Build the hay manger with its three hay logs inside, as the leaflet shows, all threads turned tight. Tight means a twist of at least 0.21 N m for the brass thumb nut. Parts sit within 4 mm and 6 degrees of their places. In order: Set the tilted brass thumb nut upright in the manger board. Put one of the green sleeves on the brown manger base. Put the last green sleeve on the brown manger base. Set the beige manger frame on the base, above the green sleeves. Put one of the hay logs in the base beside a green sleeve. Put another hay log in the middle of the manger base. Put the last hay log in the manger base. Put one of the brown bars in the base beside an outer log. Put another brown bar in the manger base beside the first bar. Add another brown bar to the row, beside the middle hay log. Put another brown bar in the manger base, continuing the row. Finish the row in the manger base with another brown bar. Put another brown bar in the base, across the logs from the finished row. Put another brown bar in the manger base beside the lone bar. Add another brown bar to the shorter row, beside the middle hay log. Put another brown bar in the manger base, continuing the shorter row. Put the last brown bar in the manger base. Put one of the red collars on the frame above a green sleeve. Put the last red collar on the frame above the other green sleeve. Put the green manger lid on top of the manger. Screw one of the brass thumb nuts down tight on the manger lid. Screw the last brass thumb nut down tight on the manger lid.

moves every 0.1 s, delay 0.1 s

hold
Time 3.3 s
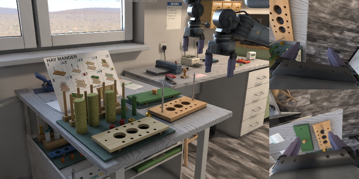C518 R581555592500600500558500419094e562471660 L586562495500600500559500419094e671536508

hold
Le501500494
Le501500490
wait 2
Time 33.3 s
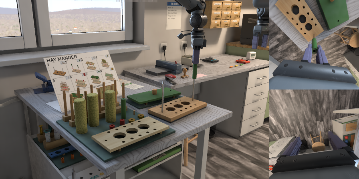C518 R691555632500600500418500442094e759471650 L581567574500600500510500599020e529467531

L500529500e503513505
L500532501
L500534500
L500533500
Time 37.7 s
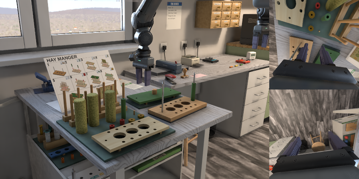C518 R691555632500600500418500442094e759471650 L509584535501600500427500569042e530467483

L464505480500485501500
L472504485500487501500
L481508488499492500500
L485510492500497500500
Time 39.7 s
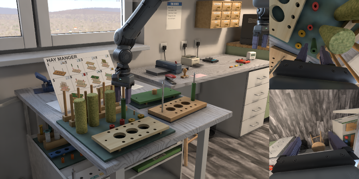C518 R691555632500600500418500442094e759471650 L488602523500600500412500548042e529476494

L500499500500500500471
hold
L500500500
hold
hold
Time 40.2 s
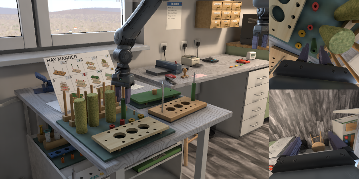C518 R691555632500600500418500442094e759471650 L488602523500600500412500548028e529476494

hold
hold
L500500500500500500491
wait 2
L500490500
L500478500
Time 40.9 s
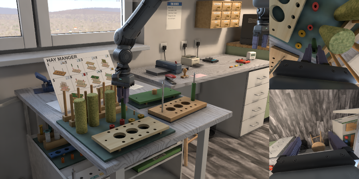C518 R691555632500600500418500442094e759471650 L488601523500600500412500548020e529476494

L501465500
L505456501
L514455502500498499500
L522460504500495499500
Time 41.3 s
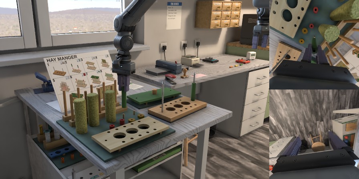C518 R691555632500600500418500442094e759471650 L489585524499600500412499547020e530469485

L528467505501491499500
L532472506501487499500
L537473507501486499500
L540472508501486499500
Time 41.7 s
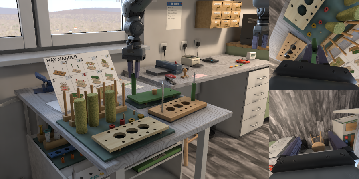C518 R691555632500600500418500442094e759471650 L502571526500600501406499533020e534463472

L541471508501486499500
L541471508501487499500
L540472508501487499500e511499486
L538473508501487499500e509501489
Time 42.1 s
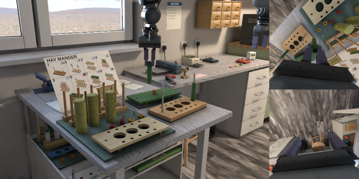C518 R691555632500600500418500442094e759471650 L520558529500600503401499513020e540460463

L530479506501489499500e507501493
L521487504501491499500
L515495503
L512502502
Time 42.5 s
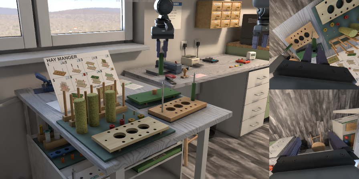C518 R691555632500600500418500442094e759471650 L532550531499600505400500498020e543460459

L507507501500500500500
L503510501
L500507500
hold
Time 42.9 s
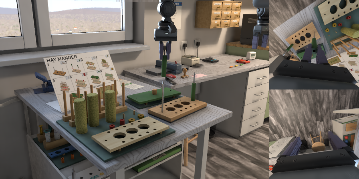C518 R691555632500600500418500442094e759471650 L535553531500600504400500497020e542460459

hold
hold
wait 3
L500506501
L501511501
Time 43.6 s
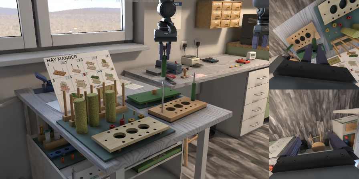C518 R691555632500600500418500442094e759471650 L534553531500600505400500497020e542460459

L501511500499500501500
L500509500
L500507500
L500506500
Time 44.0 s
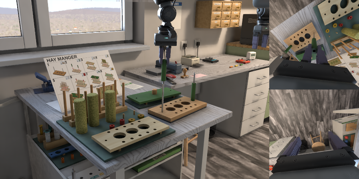C518 R691555632500600500418500442094e759471650 L535558531499600504400499497020e541461461

L500507499
L500509499
L500509499
L500508499
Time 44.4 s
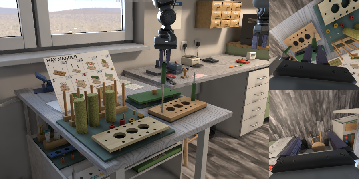C518 R691555632500600500418500442094e759471650 L535561531499600504400499497020e540461462

hold
L501502499
hold
hold
L500506502497500499500
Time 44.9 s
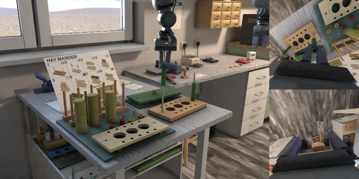C518 R691555632500600500418500442094e759471650 L535563531498600504400499497020e540461463

L500514504495500499500
L500521503
L500525501
L500529500
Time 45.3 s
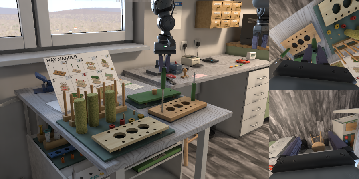C518 R691554632500600500418500442094e759471650 L535569532499600500400499497020e536462469

L500532500
L500532501
L500532500e492507519
L500532500e493508519
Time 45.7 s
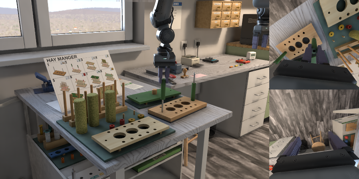C518 R691555632500600500418500442094e759471650 L535582532499600500400499498020e533466475

L500529501
L500522500
L500514500
L500508500
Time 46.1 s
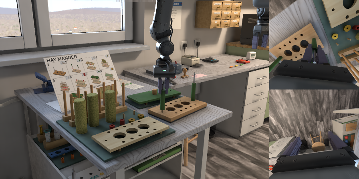C518 R691555632500600500418500442094e759471650 L535595532499600500400499498020e531469483

L500506500
hold
hold
hold
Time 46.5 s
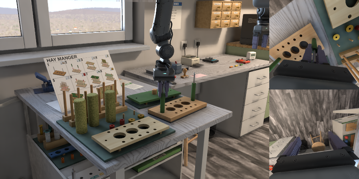C518 R691555632500600500418500442094e759471650 L535598532499600500400499498020e531471484

L500500500500500500514
hold
hold
hold
hold
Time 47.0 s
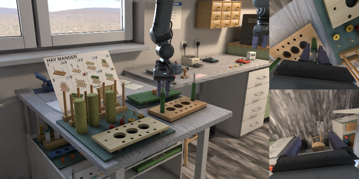C518 R691555632500600500418500442094e759471650 L535598532499600500400499498034e531471484

hold
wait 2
L500490500
L500478500
L500465500
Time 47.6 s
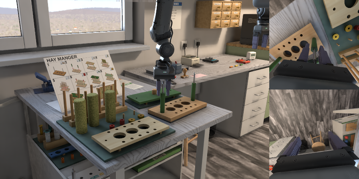C518 R691555632500600500418500442094e759471650 L535596532499600500400499497034e531470483

L500459500
L499462499
L498469496499499500540
L494480490499496499540
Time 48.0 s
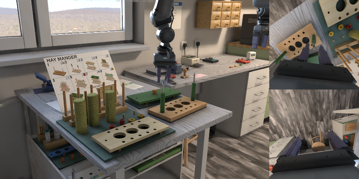C518 R691555632500600500418500442094e759471650 L534580532499600500400499498034e534465474

L489491484500494499540
L484501474500492499540
L479508466500491500540
L477514465500489500526
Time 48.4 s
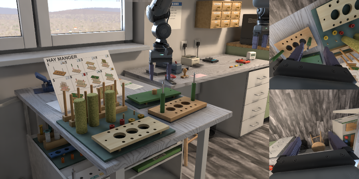C518 R691555632500600500418500442094e759471650 L528575523500600500401500487074e538462466

L478519466500487500500
L478522465500486500500
L476523462500486500500
L475523462500487500500
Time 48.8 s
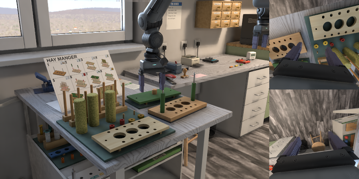C518 R691555632500600500418500442094e759471650 L518584508500600500405500468089e541461461

L475524462500487500500
L475524463500487501500
L476523463500487501500
L481518470500487500500
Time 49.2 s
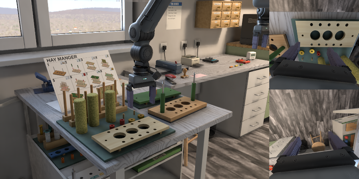C518 R691555632500600500418500442094e759471650 L507595491500600500414500449094e540463463

L485514477500488501500
L489514483500492501500
L491515486
L493518489500499500500
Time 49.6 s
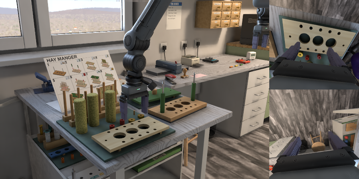C518 R691555632500600500418500442094e759471650 L500602481500600500422500437094e537467467

L495521492
L498518496
L500513499
L500507500
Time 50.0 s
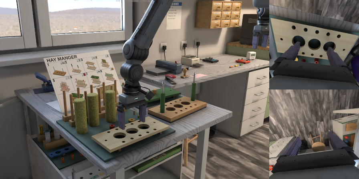C518 R691555632500600500418500442094e759471650 L498610479500600500422500437094e535473473

hold
hold
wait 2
L499507500
L498514500
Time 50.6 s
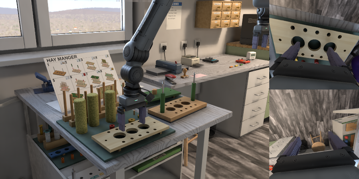C518 R691555632500600500418500442094e759471650 L498611479500600500422500437094e535474475

L500517500
L500516500
L500514499
L500510500
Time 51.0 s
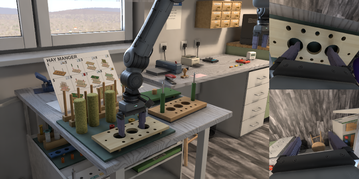C518 R691555632500600500418500442094e759471650 L498617479500600500422500437094e534480479

L500505500
hold
hold
L500500500500500500471
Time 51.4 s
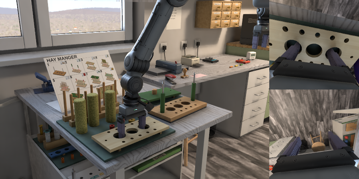C518 R691555632500600500418500442094e759471650 L498620478500600500422500437094e535483481

hold
hold
hold
hold
hold
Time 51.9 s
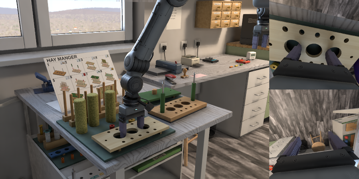C518 R691555632500600500418500442094e759471650 L498620478500600500422500437073e535483481

hold
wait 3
L499490500
L500477501e502480481
L500463501
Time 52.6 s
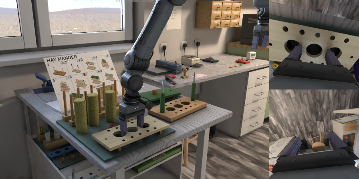C518 R691554632500600500418500442094e759471650 L498618479500600500422500437073e535481480

L503453503
L506450510
L510452515
L514454518
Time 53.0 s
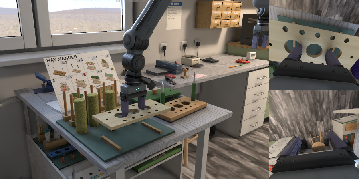C518 R691555632500600500418500442094e759471650 L500600481500600500422499437073e538466466

L516456520
L516460521501499500500
L517466524
L521477528e507497492
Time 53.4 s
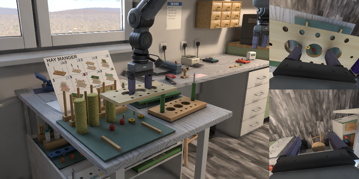C518 R691555632500600500418500442094e759471650 L507579490499600500423500436073e545456455

L525486533e503501497
L529492538501499500500e497502504
L531495539e493505507
L531496541501499499500
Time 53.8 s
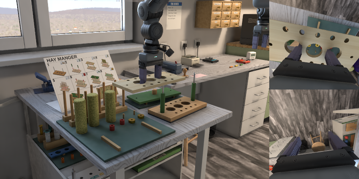C518 R691555632500600500418500442094e759471650 L519573505499600501424500435073e547456454

L531496542
L531496541501500500500
L531496541501499500500
L532496540
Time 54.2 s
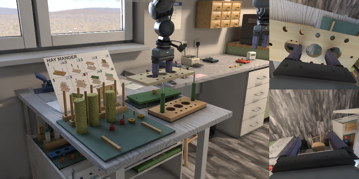C518 R691555632500600500418500442094e759471650 L533572523499600502424501435073e542459460

L532496541501500499500
L531496541501500500500
L530496540501499500500
L527496535e485511535
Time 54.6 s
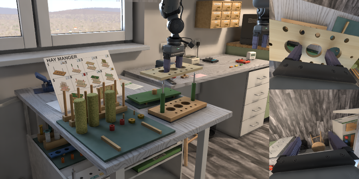C518 R691555632500600500418500442094e759471650 L546570538499600503425501434073e534465473

L522498529501500499500
L515503521
L511508514
L507511507
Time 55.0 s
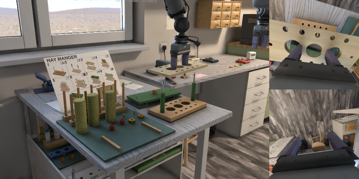C518 R691555632500600500418500442094e759471650 L557571552500600504425503433073e530470487

L502511503
L500506500
hold
hold
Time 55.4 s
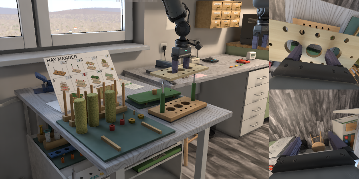C518 R691555632500600500418500442094e759471650 L558574553500600504425503433073e529473490

hold
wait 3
L500506501
L500512501500499501500
L500511500
